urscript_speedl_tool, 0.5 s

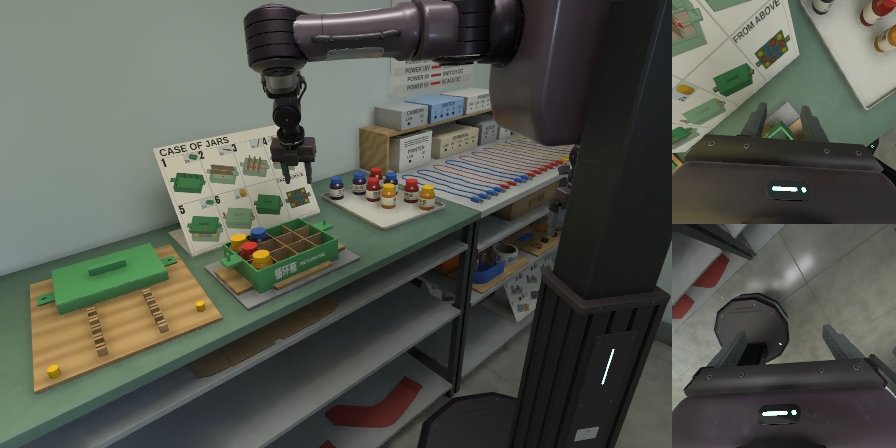R 635 544 1051, 0 100 0, 99 0 15, 110. L -117 384 1097, 3 94 34, 100 0 -10, 49. Base. Camera 1349, -2 43 90, 100 4 0

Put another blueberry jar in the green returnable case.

speedl(in_tool([0.000, 0.000, 0.000, 0.00, 0.00, 0.00]), a=5) # right
rq_move(0) # right
speedl(in_tool([0.185, 0.076, 0.110, 0.00, -0.01, 0.00]), a=5) # left
rq_move(128) # left
set_base([0.000, 0.000, 0.000])
